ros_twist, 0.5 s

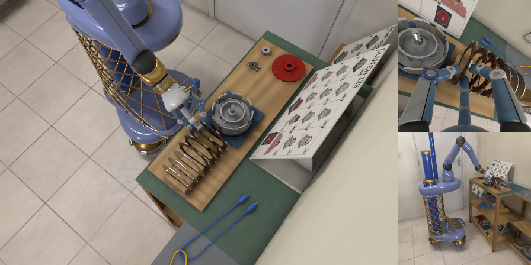R 549 -201 933, 78 0 -62, 0 -100 0, 19, tips 0 -18 146, 15 9 146, -15 8 146. Base. Camera 858 -518 1838, -29 29 -91, 78 63 -5

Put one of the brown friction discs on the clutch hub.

twist: {linear: {x: 0.000, y: 0.000, z: 0.000}, angular: {x: 0.00, y: 0.00, z: 0.00}}
gripper: {position: 0.000}
thumb: {thumb_x: 0.000, thumb_y: 0.034, thumb_z: -0.008}
index: {index_x: -0.022, index_y: -0.014, index_z: -0.004}
middle: {middle_x: 0.023, middle_y: -0.012, middle_z: -0.004}
cmd_vel: {linear: {x: 0.000, y: 0.000}, angular: {z: 0.000}}
